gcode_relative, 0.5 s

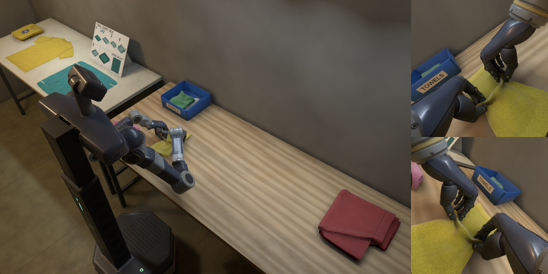R 468 -15 821, -6 17 -98, 82 58 5, 4, tips 16 35 124, 20 53 126, 4 56 123, -13 49 121, -28 51 109. L 450 72 821, 1 -19 -98, -97 23 -5, 5, tips 18 -35 124, 23 -54 127, 5 -57 124, -13 -49 122, -28 -50 109. Base. Camera -460 -1228 2305, 50 52 -69, 68 -73 -6

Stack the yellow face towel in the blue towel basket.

T1 G91 G1 X0.4 Y-0.7 Z7.1 A0.0 B0.0 C-0.2 S0.1
T1 M100 (thumb) 0.4 1.7 -0.6
T1 M100 (index) -0.5 -1.6 -0.2
T1 M100 (middle) -0.4 -1.2 -0.1
T1 M100 (little) -0.1 -1.6 0.0
T2 G91 G1 X0.8 Y0.2 Z6.9 A0.0 B0.0 C0.0 S0.0
